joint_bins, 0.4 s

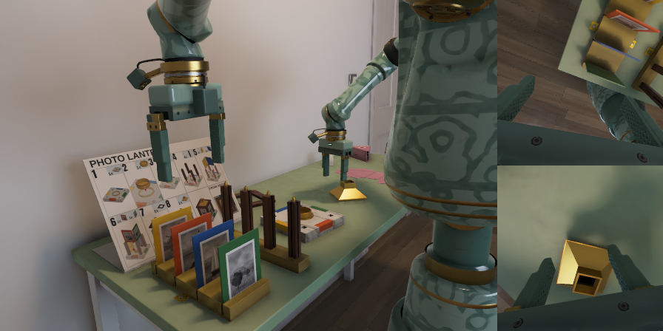R joints 83 56 -123 105 88 -60 6, 374 -315 91, 0 2 -100, 91 -40 0, 68. L joints 105 79 -112 121 117 -96 70, 358 377 281, 0 -1 -100, 0 -100 1, 110. Torso joints 449. Base. Camera 1 753 394, 54 -81 -23, -83 -55 -5

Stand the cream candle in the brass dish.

125 167 136 106 148 134 57 157 127 128 128 128 127 129 128 255 129 128 128 128
